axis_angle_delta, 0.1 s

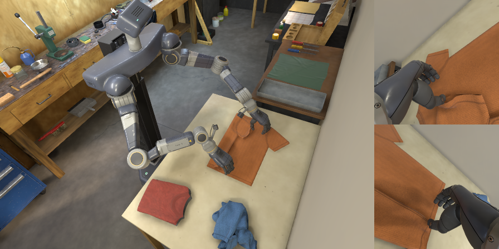R 584 -148 840, 0 0 -100, 100 1 0, 42, tips 15 18 124, 21 75 125, 4 75 125, -12 76 122, -28 78 109. L 657 156 836, -1 0 -100, -100 0 1, 43, tips 15 -18 124, 21 -75 125, 4 -75 125, -13 -76 122, -28 -77 109. Base. Camera 823 -708 1859, -41 53 -75, 85 51 -10

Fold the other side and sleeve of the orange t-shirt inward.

right position: 1.3 0.0 0.6; rotation: 0.38 -0.93 0.00 0.4; gripper: 4.3; thumb: 0.0 0.0 0.0; index: 0.0 0.0 0.0; middle: -0.1 0.1 0.0; ring: 0.0 0.0 0.0; little: 0.0 -0.1 0.0
left position: 1.7 0.0 0.6; rotation: -0.47 -0.88 0.00 0.6; gripper: 4.2; thumb: 0.0 0.0 0.0; index: 0.0 0.1 0.0; middle: 0.0 0.0 0.0; ring: 0.0 0.0 0.0; little: 0.0 0.0 0.1
